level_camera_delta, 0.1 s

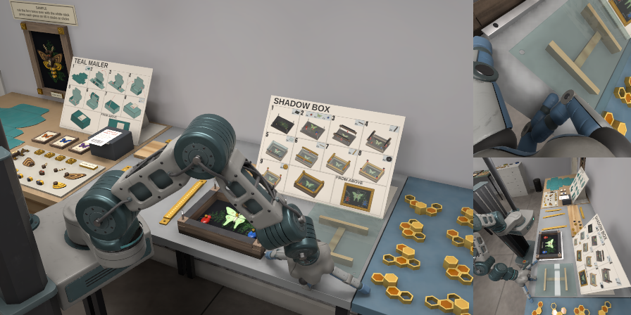R 163 841 912, 24 84 49, 87 4 -48, 160, tips 0 -124 137, -23 0 98, 0 125 137, 3 0 147. Base. Camera 846, -2 48 88, 100 4 0

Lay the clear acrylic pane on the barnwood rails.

R509500517500500500500t500498498i500500500m500500500r501500500 B500500500
